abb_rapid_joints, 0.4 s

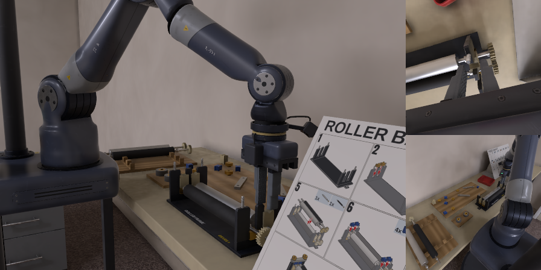R joints 58 51 71 0 58 -58, 343 -451 93, 0 0 -100, 1 -100 0, 25. Torso joints 497. Base. Camera -94 -979 337, 48 86 -17, 87 -49 0
MoveAbsJ [58.0,51.3,71.2,0.1,57.7,-58.4], vmax, fine, tool0;
g_MoveTo 24.8;
Set_torso [496.5];
Set_base [0.0,0.0,0.0];

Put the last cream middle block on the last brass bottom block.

MoveAbsJ [51.5,43.0,77.0,-0.3,60.5,-58.0], vmax, fine, tool0;
g_MoveTo 31.4;
Set_base [0.0,0.1,0.0];
